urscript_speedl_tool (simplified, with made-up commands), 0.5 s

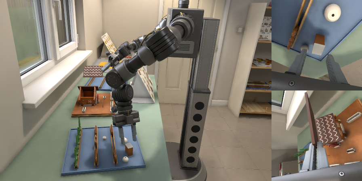R -205 417 1363, -61 48 -63, -6 76 64, 5. L -13 552 769, 15 94 -31, 90 0 44, 45. Base. Camera 636, 1 38 92, 100 -3 0

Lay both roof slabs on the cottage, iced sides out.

right: speedl(in_tool([-0.101, -0.054, 0.184, 0.00, 0.00, 0.00]), a=5)
right: rq_move(255)
left: speedl(in_tool([0.000, 0.000, 0.001, 0.00, 0.00, 0.00]), a=5)
left: rq_move(151)
set_base([0.000, 0.000, -0.002])
